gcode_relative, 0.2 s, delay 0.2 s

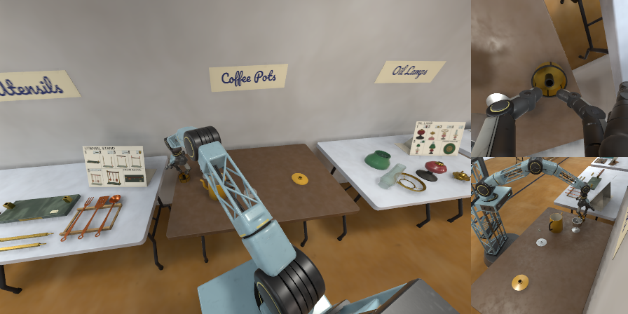R 935 193 81, 7 -2 -100, 70 71 3, 26, tips 0 -26 176, 30 125 157, 0 24 178, -30 125 157. Camera 18 169 910, 70 -31 -64, -40 -92 0

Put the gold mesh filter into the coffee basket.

G91 G1 X-2.2 Y2.9 Z-8.7 A0.0 B0.0 C0.0 S26.3
